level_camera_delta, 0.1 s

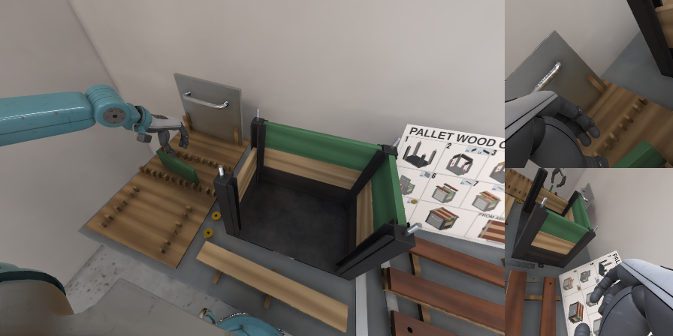R 573 220 32, 0 100 0, -49 0 87, 19, tips 17 23 106, 17 71 107, 6 44 74. L -239 407 444, 0 100 0, -52 0 -85, 24, tips 15 -27 125, 24 -67 126, 6 -67 125. Base. Head 20 49. Camera 559, 0 75 66, 100 0 0

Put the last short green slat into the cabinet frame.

R500500500500500500501t500500500i500500500m500500500 L471527511500501501501t500500500i500500500m500500500 B500500500 E499500
